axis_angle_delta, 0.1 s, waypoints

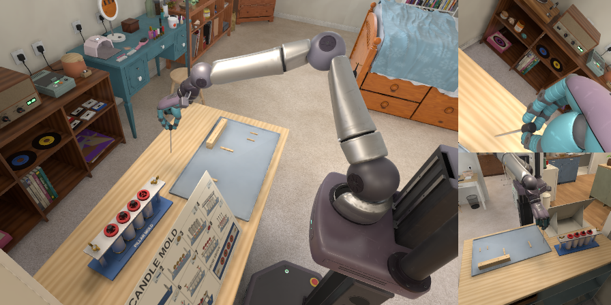R 689 -106 283, 0 -1 -100, 99 15 0, 8, tips 14 34 125, 24 57 125, 6 56 125, -9 40 63, -22 39 57. Base. Camera 279 539 891, 20 -69 -70, -93 -35 8

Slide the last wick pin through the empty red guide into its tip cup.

position: 1.9 11.8 1.2; rotation: 0.04 -0.03 1.00 10.0; gripper: 0.4; thumb: 0.0 0.2 0.0; index: 0.0 -0.1 0.0; middle: 0.0 -0.1 0.0; ring: 0.0 0.0 0.1; little: 0.0 0.0 0.0
base: 0.0 0.0 0.1
